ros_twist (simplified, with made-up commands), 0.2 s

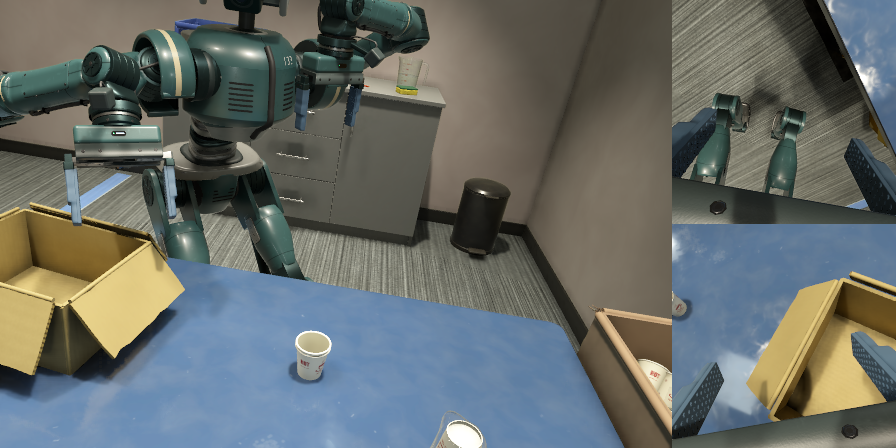R 482 -447 181, 60 -15 -79, -25 -97 -1, 110. L 414 -48 269, 0 0 -100, 0 -100 0, 110. Camera 1135 -669 511, -65 62 -43, 63 76 14

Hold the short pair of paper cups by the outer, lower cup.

right_twist: {linear: {x: 0.108, y: 0.170, z: 0.047}, angular: {x: -0.09, y: -0.45, z: 0.30}}
right_gripper: {position: 0.110}
left_twist: {linear: {x: 0.000, y: 0.000, z: 0.000}, angular: {x: 0.00, y: 0.00, z: 0.00}}
left_gripper: {position: 0.110}
